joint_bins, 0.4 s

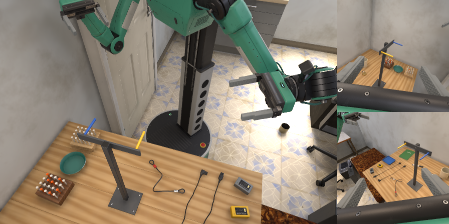R joints 36 -5 -9 120 70 -104 155, 499 19 629, 6 92 -38, 100 -5 3, 110. L joints -21 38 72 114 116 -86 138, 348 572 608, 80 -57 -20, -57 -82 3, 110. Torso joints 928. Camera 763 767 1043, -42 -49 -76, -77 64 1

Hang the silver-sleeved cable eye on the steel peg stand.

128 128 128 128 128 128 128 255 124 126 122 129 120 127 122 255 128
